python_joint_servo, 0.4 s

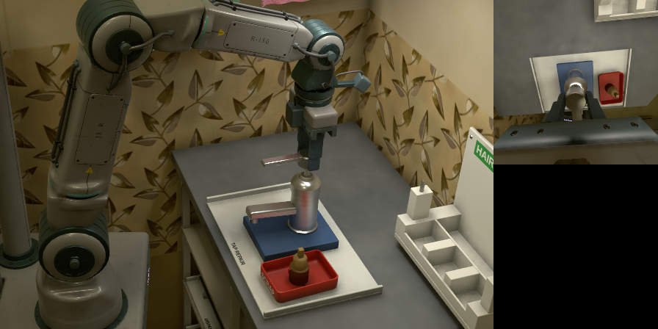R joints -8 8 13 101 -2 71 5, 470 144 1027, 0 0 -100, 28 -96 0, 37. Torso joints 410. Camera 268 -1086 1853, 6 82 -56, 100 -5 3
arm.servo_j([-0.137, 0.146, 0.224, 1.765, -0.035, 1.233, 0.090])
arm.gripper.move(0.037)
torso.move(0.410)

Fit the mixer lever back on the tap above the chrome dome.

arm.servo_j([-0.136, 0.156, 0.224, 1.776, -0.032, 1.220, 0.088])
arm.gripper.move(0.028)
